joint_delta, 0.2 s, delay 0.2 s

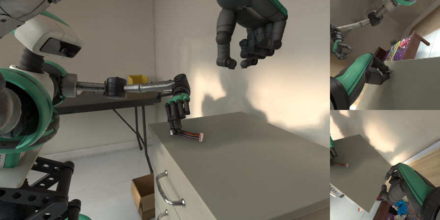R joints 0 113 49 78 111 -83 -4, 553 -448 226, -1 1 -100, 98 19 -1, 7, tips 17 31 106, 18 63 108, 7 43 74, -9 40 66, -21 39 60. L joints 100 0 -70 53 135 -73 -93, 542 -203 22, -6 -58 -81, 62 61 -49, 0, tips 15 -39 125, 25 -52 126, 6 -54 125, -9 -41 61, -21 -40 55. Torso joints 92. Camera 327 -725 263, 30 91 -30, 95 -32 -2

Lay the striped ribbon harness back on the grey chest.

R500500500500500500500501t500500500i500500500m500500500r500500500l501500500 L500500500500500500500508t500505500i499494500m500495500r500501501l500500500
